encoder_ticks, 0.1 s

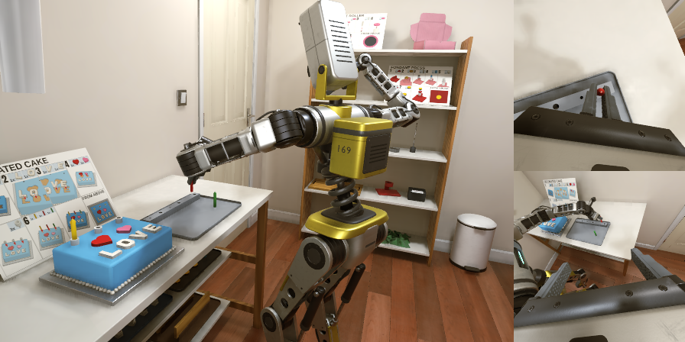R joints 96 93 -44 117 -43 86 -13, 303 -279 486, 40 67 -62, 83 -55 -5, 110. L joints 61 35 -69 84 -137 66 45, 607 183 95, 55 -4 -84, -7 -100 0, 11. Torso joints 420. Base. Camera -621 931 527, 71 -65 -26, -67 -74 4
3138,3106,1542,3376,1560,3021,1901,110,2741,2451,1258,3007,495,2794,2564,11,420,0,0,2048

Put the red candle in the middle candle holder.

3137,3107,1542,3377,1560,3020,1901,110,2732,2538,1274,3097,503,2826,2605,0,421,0,0,2048
